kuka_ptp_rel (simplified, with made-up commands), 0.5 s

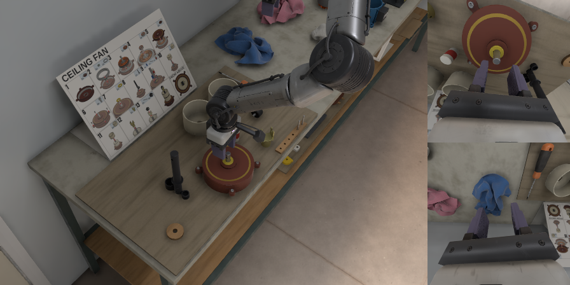R joints -39 11 -48 133 -22 -98 84, 60 -56 248, 0 0 -100, 67 74 0, 45. L joints 31 56 -80 91 52 -54 -6, 360 372 127, -1 1 -100, 77 63 0, 40. Torso joints 671. Base. Camera 615 1105 1105, -19 -60 -78, -96 30 0

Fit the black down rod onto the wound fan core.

L: PTP_REL {A1 2.61, A2 -0.69, A3 8.31, A4 -2.09, A5 5.53, A6 -7.62, A7 27.42}
